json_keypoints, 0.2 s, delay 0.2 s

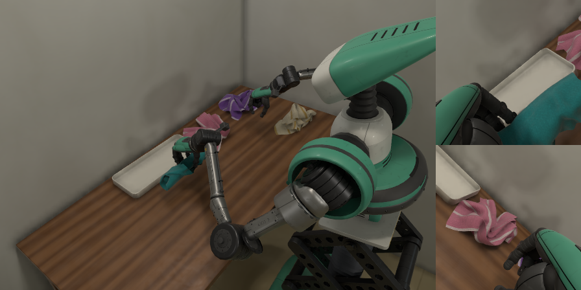R 486 -241 929, 9 0 -100, 99 8 9, 13, tips 15 27 125, 16 66 125, 6 44 74, -10 40 66, -22 39 60. L 580 110 889, 15 -2 -99, -98 15 -15, 28, tips 19 -12 126, 27 -55 127, 1 -53 128, -13 -52 122, -28 -50 110. Base. Camera -70 814 1708, 46 -63 -62, -83 -56 -4
{"right": {"points": [475.4, -241.4, 1048.7, 469.4, -242.2, 927.7, 502.1, -239.5, 930.6], "thumb": [15.0, 27.1, 124.6], "index": [15.5, 66.2, 125.4], "middle": [6.4, 43.8, 74.3], "ring": [-9.8, 40.0, 65.8], "little": [-21.5, 39.4, 59.6]}, "left": {"points": [561.4, 112.6, 1008.0, 556.4, 113.3, 885.7, 603.0, 106.3, 893.1], "thumb": [19.2, -11.6, 125.6], "index": [27.0, -55.2, 127.1], "middle": [0.7, -53.4, 127.8], "ring": [-12.9, -52.5, 121.7], "little": [-27.8, -49.8, 109.8]}, "base": [0.0, 0.0, 0.000]}

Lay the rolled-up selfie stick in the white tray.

{"right": {"points": [475.3, -241.5, 1048.7, 469.4, -242.2, 927.7, 502.0, -239.5, 930.5], "thumb": [15.0, 27.2, 124.7], "index": [15.4, 65.9, 125.3], "middle": [6.3, 43.7, 73.7], "ring": [-9.9, 39.9, 65.8], "little": [-21.2, 39.6, 58.8]}, "left": {"points": [614.8, 119.4, 1009.2, 627.1, 118.0, 888.7, 658.4, 113.5, 896.4], "thumb": [18.8, -56.1, 114.4], "index": [18.9, -34.4, 118.5], "middle": [4.4, -39.9, 121.1], "ring": [-12.0, -48.8, 119.9], "little": [-27.7, -50.0, 109.0]}, "base": [-0.2, 0.0, 0.000]}
